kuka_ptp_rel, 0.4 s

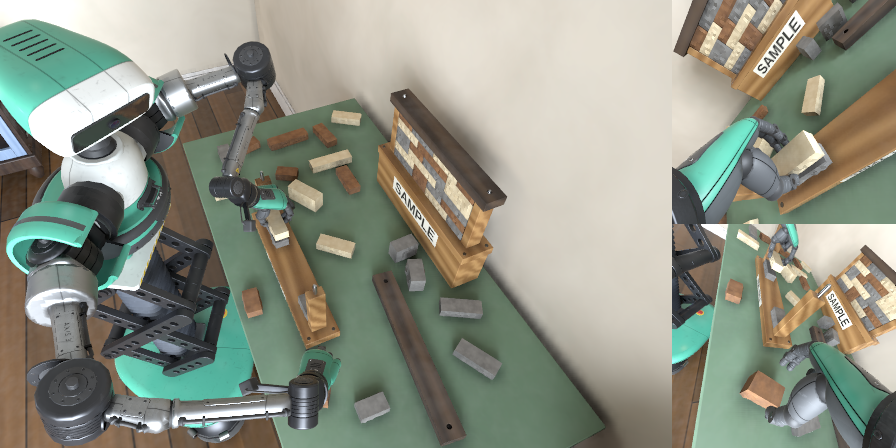R joints 111 67 -117 81 135 -67 -83, 504 -336 899, 0 -1 -100, 12 99 -1, 64, tips 16 7 124, 24 87 126, 7 87 126, -10 40 66, -21 39 60. L joints 111 29 -114 132 65 -101 126, 366 99 895, -9 17 -98, -89 -45 0, 38, tips 15 -19 124, 24 -72 125, 6 -72 125, -10 -43 56, -22 -42 51. Torso joints 236. Base. Camera 572 -669 1837, -3 63 -78, 100 5 0

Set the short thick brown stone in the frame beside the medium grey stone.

R: PTP_REL {A1 -5.24, A2 -1.51, A3 0.65, A4 -2.27, A5 0.91, A6 3.03, A7 -3.34}
R: GRIP(52.9)
R: SET_thumb({thumb_x -0.8, thumb_y 6.5, thumb_z 0.0})
R: SET_index({index_x 0.0, index_y -6.5, index_z 0.0})
R: SET_middle({middle_x 0.0, middle_y -7.9, middle_z 0.0})
L: PTP_REL {A1 -1.54, A2 0.24, A3 -2.43, A4 0.47, A5 -2.88, A6 0.46, A7 0.86}
L: GRIP(22.8)
